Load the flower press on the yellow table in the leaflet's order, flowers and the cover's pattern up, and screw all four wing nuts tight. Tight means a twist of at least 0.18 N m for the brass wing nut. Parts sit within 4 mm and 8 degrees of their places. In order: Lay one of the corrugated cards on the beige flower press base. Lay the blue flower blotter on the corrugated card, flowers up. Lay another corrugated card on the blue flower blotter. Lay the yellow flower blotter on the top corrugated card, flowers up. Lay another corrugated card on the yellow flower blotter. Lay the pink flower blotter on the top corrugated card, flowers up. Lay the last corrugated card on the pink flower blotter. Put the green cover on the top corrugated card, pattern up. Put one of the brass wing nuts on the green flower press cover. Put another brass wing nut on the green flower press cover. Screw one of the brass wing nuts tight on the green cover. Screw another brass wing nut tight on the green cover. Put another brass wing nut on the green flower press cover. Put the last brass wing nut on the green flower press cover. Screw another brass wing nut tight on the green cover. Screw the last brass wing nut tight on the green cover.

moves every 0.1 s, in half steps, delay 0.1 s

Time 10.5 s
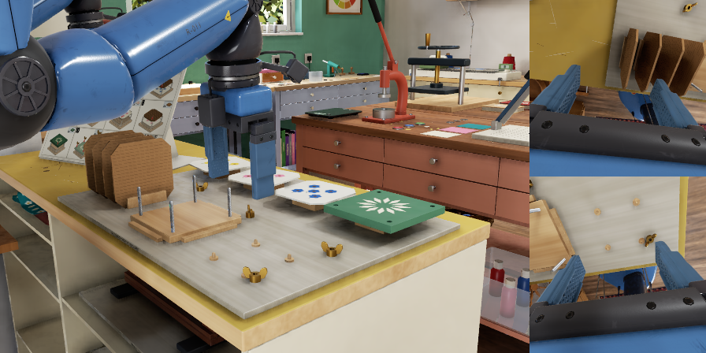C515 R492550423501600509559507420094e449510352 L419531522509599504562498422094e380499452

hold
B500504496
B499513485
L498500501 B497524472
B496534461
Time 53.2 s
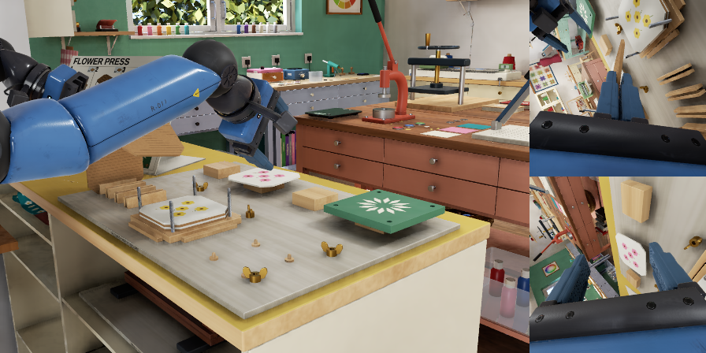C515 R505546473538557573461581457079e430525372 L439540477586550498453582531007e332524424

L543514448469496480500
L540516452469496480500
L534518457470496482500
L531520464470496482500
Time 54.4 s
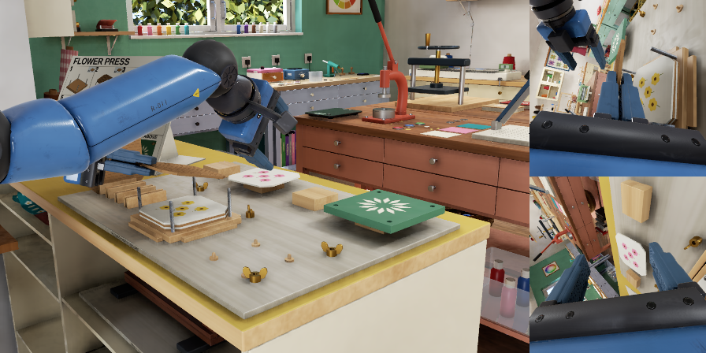C515 R505546473538557573461581457079e430525372 L456552459598518488480597484007e329524430

R490506516 L500506500
R480514535 L500514500498502501500
R469522557 L500526500
R459528573 L501534502499502503500
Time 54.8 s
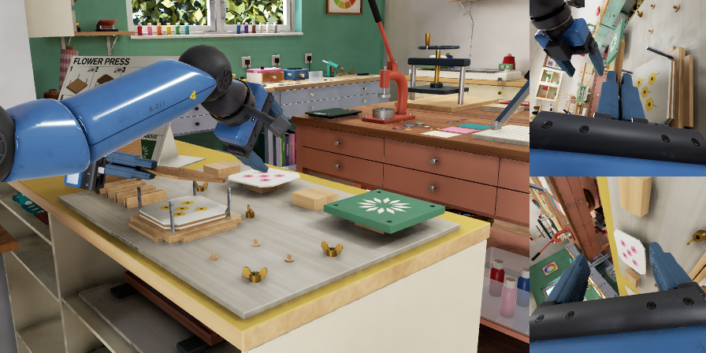C515 R501549481538557573461581457079e430524375 L456555458597518487480596483007e330524430

R457532577 L503538501
R458532576 L504536503
R464532569 L503528501
R475532560 L500518500
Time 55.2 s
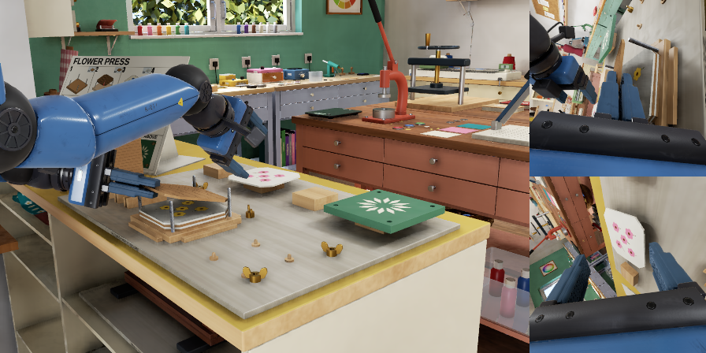C515 R493555496538557573461581457079e431522382 L456562459597519486479596483007e332525431

R494534548498500501500 L500508500
R508534537 L500502500
R514530531
R515524528
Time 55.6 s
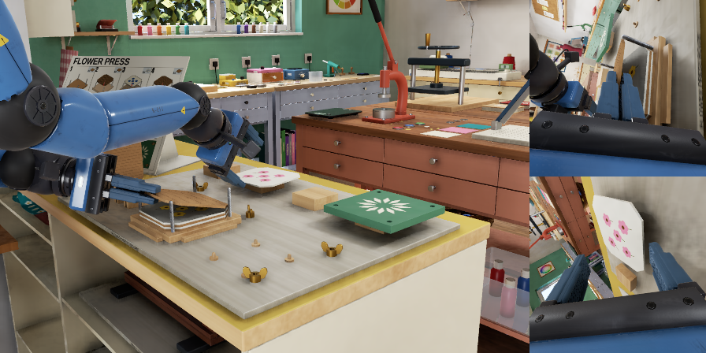C515 R492563506538558572460581456079e434518392 L456564459597519486479596483007e333525432

R511516521
R506510512
R503504505
hold
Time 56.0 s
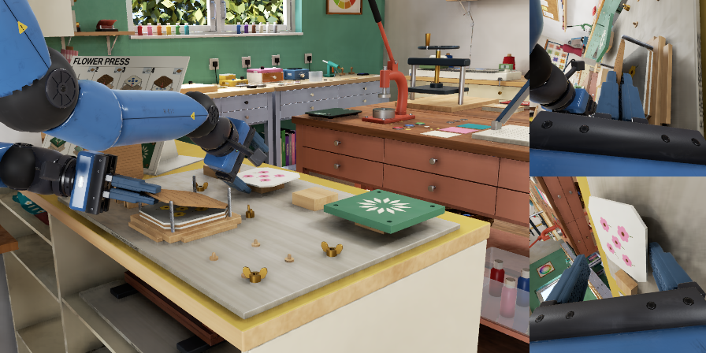C515 R494566510538558572460581456079e437514398 L456564459597519486479596483007e333525432

hold
R500498500500500500476 L500500500500500500523
R501496502500500500460
R501494502500500500460
R501494502500500500460
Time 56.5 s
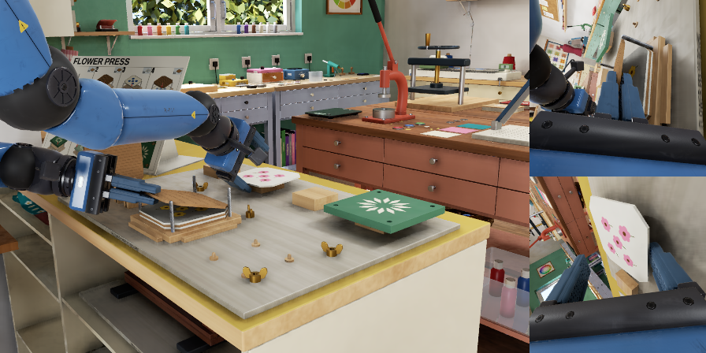C515 R495566511538558572460581456066e437514398 L456564459597519486479596483015e333525432

R503494501500500500460
R503492501500500500460 L496500497
R501492502500500500463 L487500489
R501490502 L475498479
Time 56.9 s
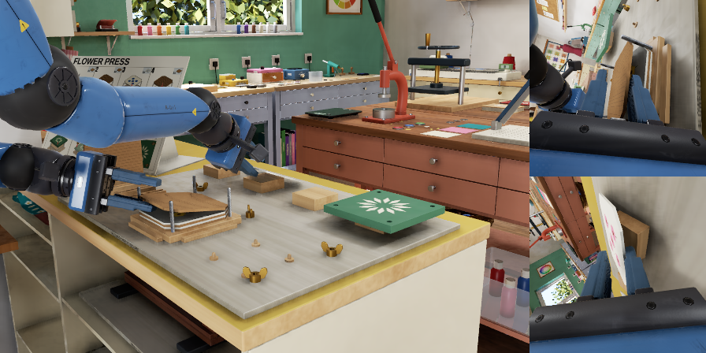C515 R495565511538558572460581456015e438514399 L456564459597519486479596483030e333525432

R502488504 L457498470503500501500
R500492500 L444498466506500503500
R500492500 L441496486516502510500
R501490502 L445492511526504516496
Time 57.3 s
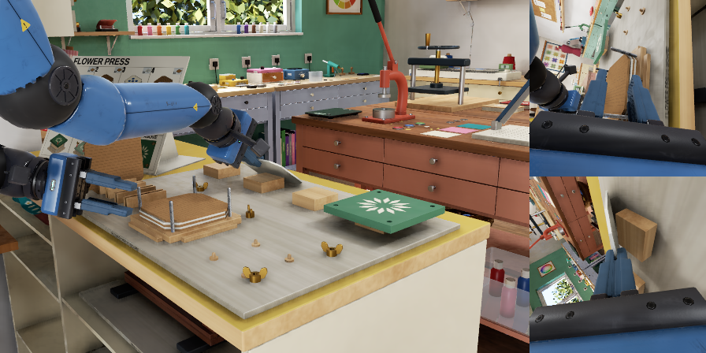C515 R496562512538557572461581457002e438513399 L446564453597522487476596487030e324523428

R503482501 L453492527532506517500
R502472499 L459494535533506519500
R491468487503500496500 L464494539531504520500
R478466471504502495500 L466492543533504519500
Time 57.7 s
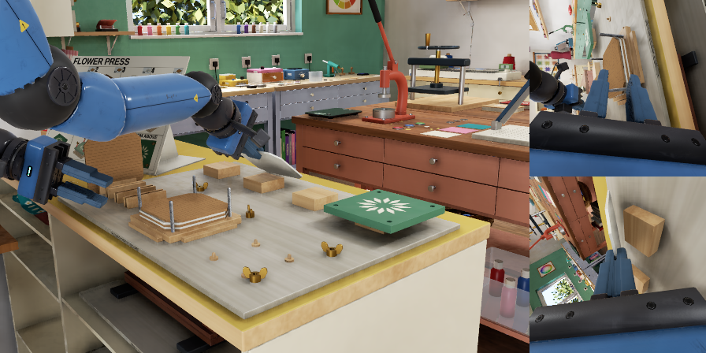C515 R495557511539557573461581457002e437515397 L435562460591540491461591514026e319519418

R463474451508504494500 L466490543533504519500
R454482438511504490500 L467490544533504521500
R450490429511506487500 L469490545533506521500
R449492427511506487500 L472492546533506519500
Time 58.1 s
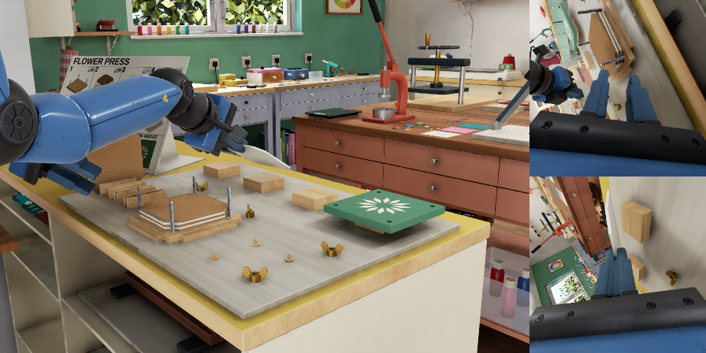C515 R487553500544551574464586463002e430521386 L428560469585553499451580535026e321519414

R445496425511506487500 L470492547533504519500
R444498423511506487500 L471490549533504519500
R445498425511506487500 L471488549533504519500
R446498427512506489500 L471488549533504521500
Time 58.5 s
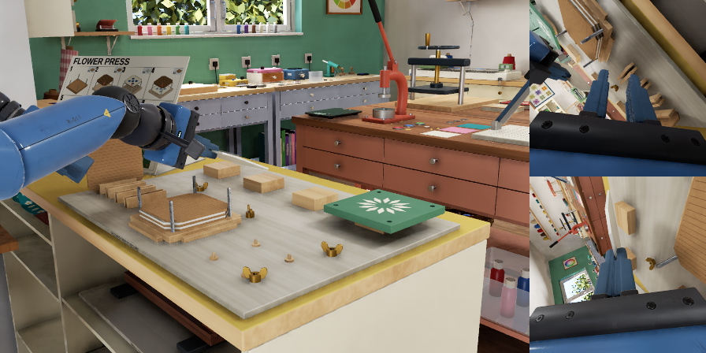C515 R474552481552539576472592472002e418527360 L421557481576564512442558557026e325519412

R448498430512506489500 L470488547533504521500
R451500433512506489500 L470488550533504519500
R457500439511504490500 L470488550533504519500
R461502446509504491500 L471488549533504519500
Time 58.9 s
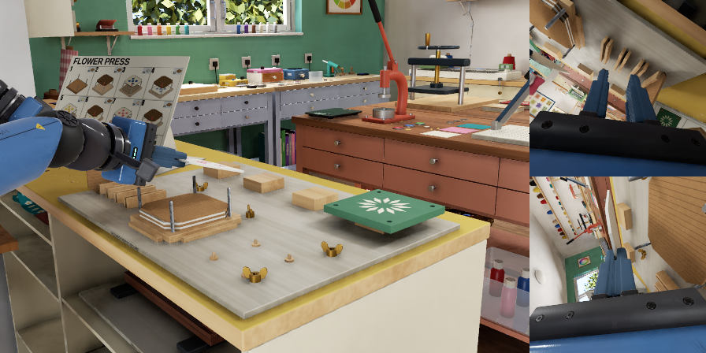C515 R463551466558528576478596481002e414526343 L414555491566570527437533570026e328520412

R464504453507504492500 L470488547533504519500
R471506461505504493500 L470486547531504520500
R484510477 L475488542527504517500
R496512493502500499500 L481490533523502513500
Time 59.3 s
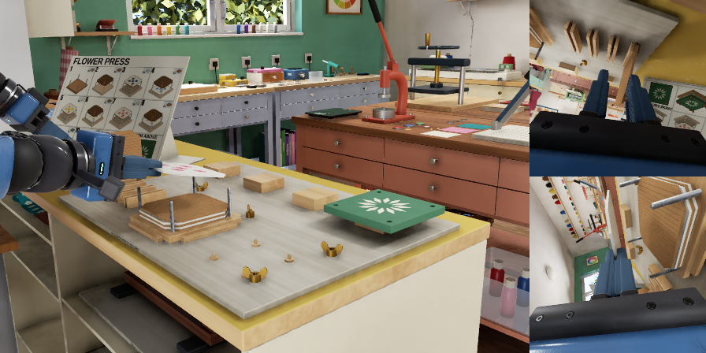C515 R456552458561522576483597486002e414525335 L408552500558571539437509577026e329520412

R502510499 L490494519513500507500
hold
L500500500
hold
R498500501
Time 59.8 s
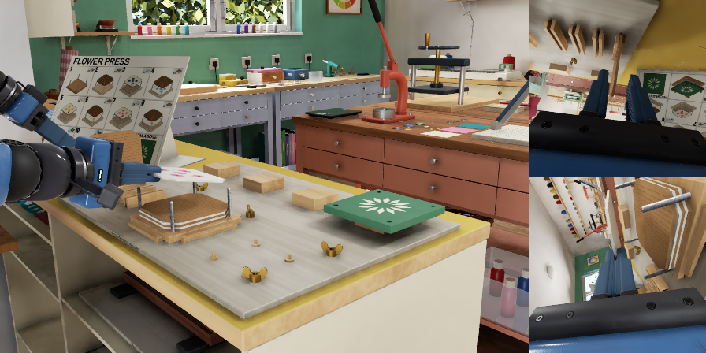C515 R457554457561522576483597486002e415524335 L406551504555571545437500578026e330520412

R498508501500504500500 L505506502
R501518502497506499500 L511512508
R504532503497506499500 L519522515
R505540504 L523530518
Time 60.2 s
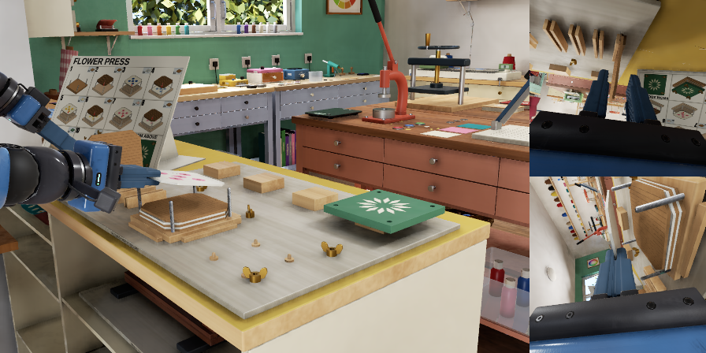C515 R456556457563522574483597486002e415525336 L408553505555570545437500578026e330521413

R502534504 L524530519500502500500
R501524502 L523528518
R500512500 L518522513
L511514508
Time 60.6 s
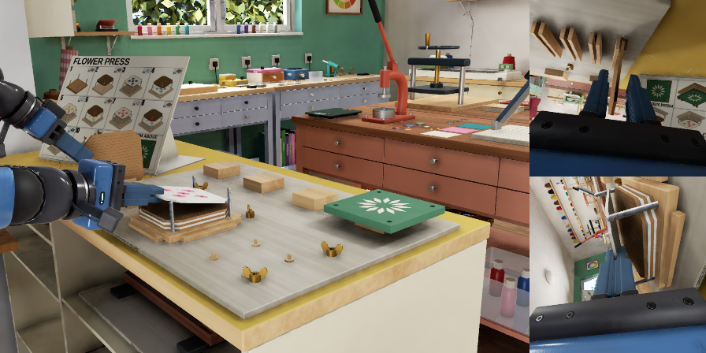C515 R457563458564522573482597486002e415525339 L413559509555570544438500578026e333523419

L505506504
hold
hold
R500500500500500500522 L500498500500500500474
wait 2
